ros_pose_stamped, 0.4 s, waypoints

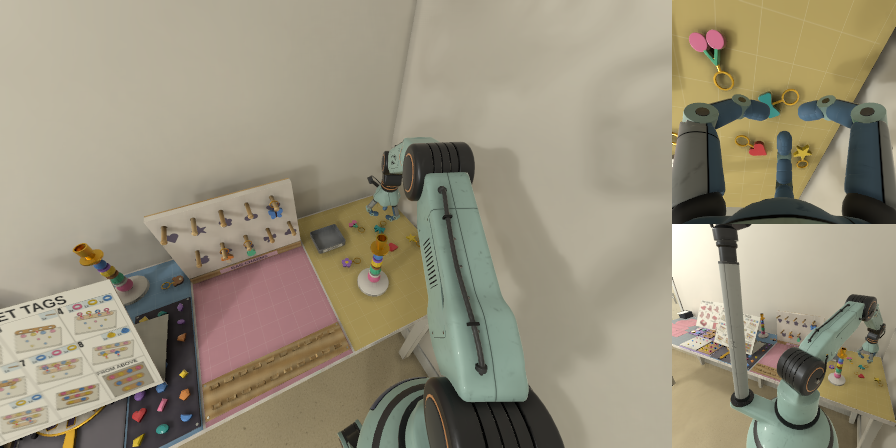R 600 -284 866, 10 -4 -99, -29 -96 1, 34, tips 0 -25 133, 21 13 133, -21 13 133. Base. Head -25 47. Camera 42 176 1562, 62 -29 -73, -42 -91 0
pose: {position: {x: 0.6003, y: -0.2842, z: 0.8660}, orientation: {x: 0.988, y: -0.145, z: 0.051, w: 0.012}}
gripper: {position: 0.0337}
thumb: {thumb_x: 0.0000, thumb_y: -0.0251, thumb_z: 0.1329}
index: {index_x: 0.0214, index_y: 0.0126, index_z: 0.1327}
middle: {middle_x: -0.0211, middle_y: 0.0127, middle_z: 0.1326}
base: {forward: 0.0000, left: 0.0000, turn_left: 0.000}
head: {pan: -0.436, tilt: 0.821}

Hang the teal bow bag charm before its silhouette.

pose: {position: {x: 0.6003, y: -0.3014, z: 0.8484}, orientation: {x: 0.983, y: -0.181, z: -0.002, w: 0.001}}
gripper: {position: 0.0332}
thumb: {thumb_x: 0.0000, thumb_y: -0.0250, thumb_z: 0.1329}
index: {index_x: 0.0216, index_y: 0.0127, index_z: 0.1328}
middle: {middle_x: -0.0213, middle_y: 0.0127, middle_z: 0.1327}
base: {forward: 0.0000, left: 0.0002, turn_left: 0.000}
head: {pan: -0.429, tilt: 0.820}
